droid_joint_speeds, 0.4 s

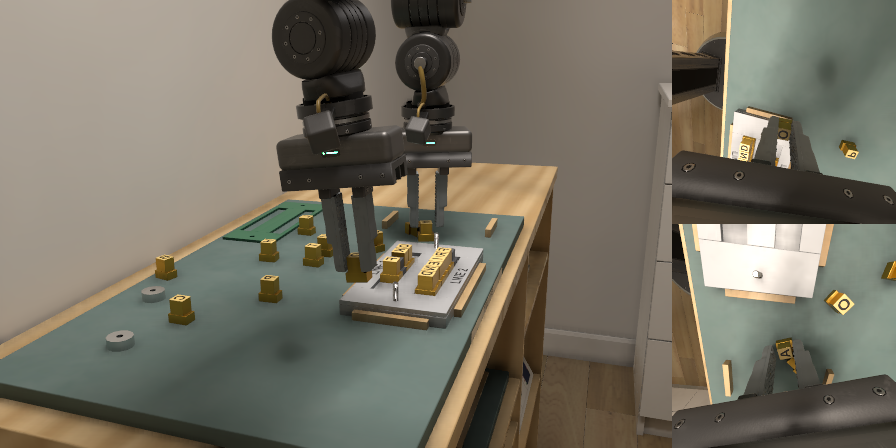R joints 104 15 -123 115 -58 1 -108, 449 -135 50, 0 0 -100, 92 40 0, 23. L joints 104 22 -115 118 -66 10 -82, 425 159 90, -12 -1 -99, 99 7 -12, 15. Torso joints 741. Base. Camera 165 732 307, 42 -86 -28, -90 -43 -3

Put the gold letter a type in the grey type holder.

[-0.04, -0.01, -0.02, -0.03, 0.01, -0.03, -0.02, 1.00, 0.00, 0.00, 0.00, 0.00, 0.00, 0.00, 0.00, 1.00, 0.000, 0.000, 0.000, 0.000]
